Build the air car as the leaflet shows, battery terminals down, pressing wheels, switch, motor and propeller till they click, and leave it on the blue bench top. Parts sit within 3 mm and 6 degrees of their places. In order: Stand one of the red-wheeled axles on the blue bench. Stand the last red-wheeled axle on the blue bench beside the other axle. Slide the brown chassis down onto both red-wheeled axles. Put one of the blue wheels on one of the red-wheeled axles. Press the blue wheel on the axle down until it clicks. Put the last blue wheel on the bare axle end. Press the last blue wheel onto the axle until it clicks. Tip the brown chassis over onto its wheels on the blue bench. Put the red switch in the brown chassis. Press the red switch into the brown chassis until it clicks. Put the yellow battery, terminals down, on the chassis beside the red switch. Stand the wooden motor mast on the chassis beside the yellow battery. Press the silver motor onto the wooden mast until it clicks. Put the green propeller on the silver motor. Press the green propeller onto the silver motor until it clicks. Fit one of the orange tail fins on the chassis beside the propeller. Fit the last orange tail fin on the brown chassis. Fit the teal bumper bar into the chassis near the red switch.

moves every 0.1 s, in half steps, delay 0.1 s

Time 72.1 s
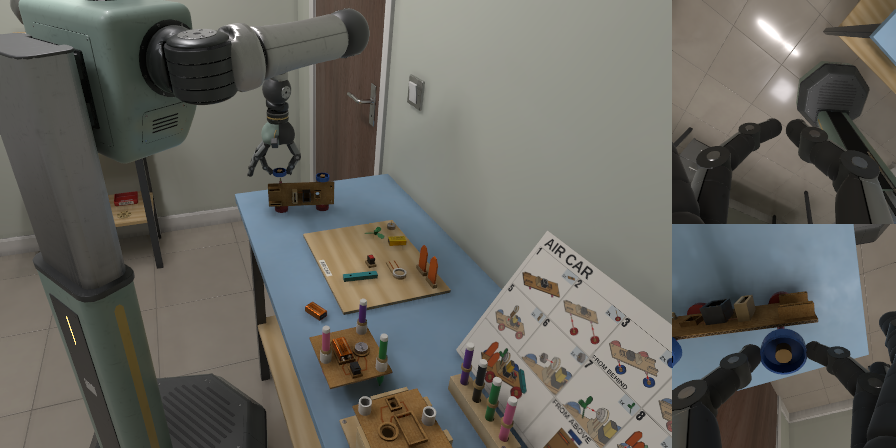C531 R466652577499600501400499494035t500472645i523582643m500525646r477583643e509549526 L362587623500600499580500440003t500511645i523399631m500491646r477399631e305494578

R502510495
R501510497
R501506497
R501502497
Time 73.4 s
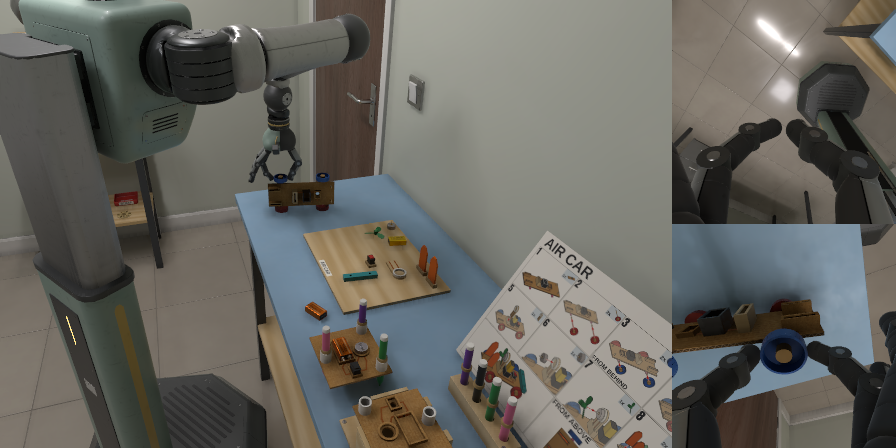C531 R466656576499600501400499494038t500471645i523582643m500527647r477583643e509552526 L362587623500600499580500440003t500511645i523399631m500491646r477399631e305494578

R500492496499500503500t500496500m500504500
R501488497500500504500t500497500m500503500
R501484497500500509500i500509495r500508495
R500480496500500512500i500514491r500513492
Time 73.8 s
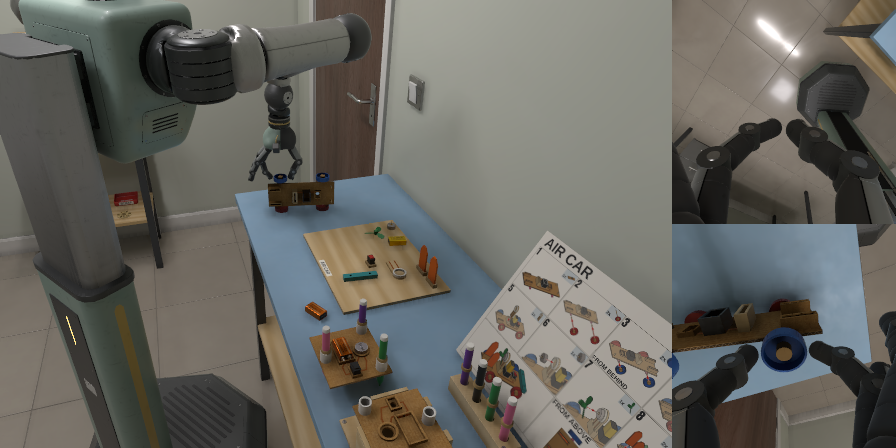C531 R466655576498600501400498494044t500468645i523582643m500530647r477583643e510551525 L362587623500600499580500440003t500511645i523399631m500491646r477399631e305494578

R500480496499500510500i500515490r500513491
R500486496i500512492r500512491
R500492496499500503500i500508494
Ri500504497r500506495
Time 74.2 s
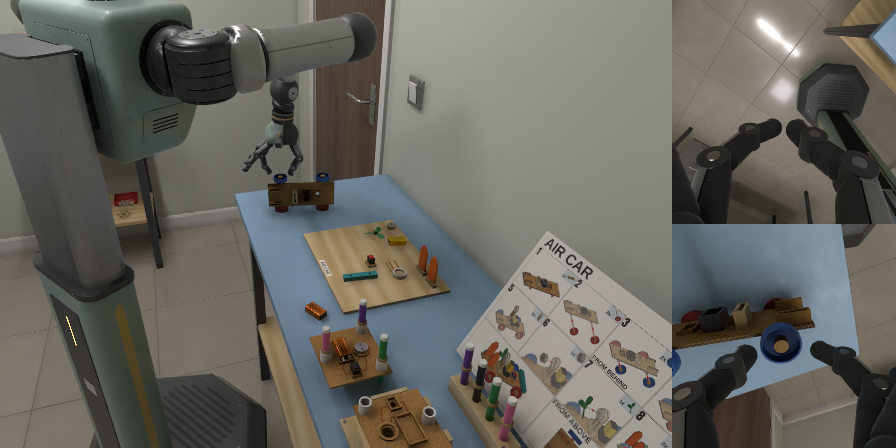C531 R466651576491600500401491494045t500468645i523598633m500530647r477596634e512550522 L362587623500600499580500440003t500511645i523399631m500491646r477399631e305494578

Ri500501499
R501500497i500504497
hold
Ri500502498
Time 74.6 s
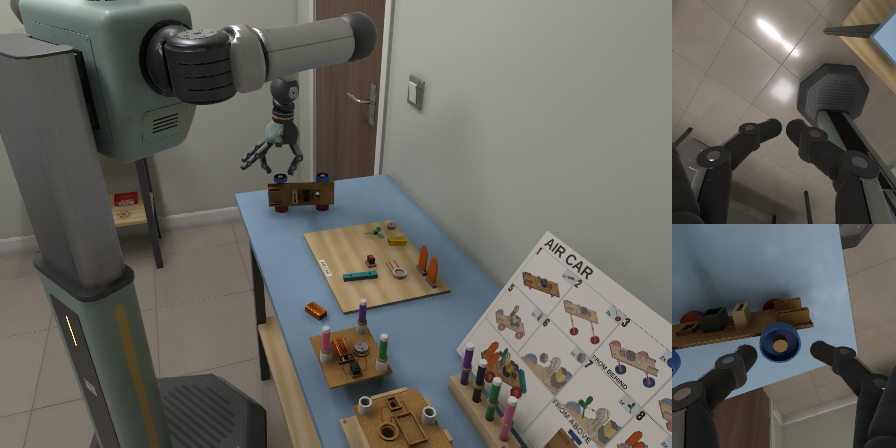C531 R466651576490600500401490494045t500468645i523601631m500530647r477602630e512550522 L362587623500600499580500440003t500511645i523399631m500491646r477399631e305494578

Rt500504500m500496500
Rt500506500m500495500
Rm500495500
Rt500506500m500495500
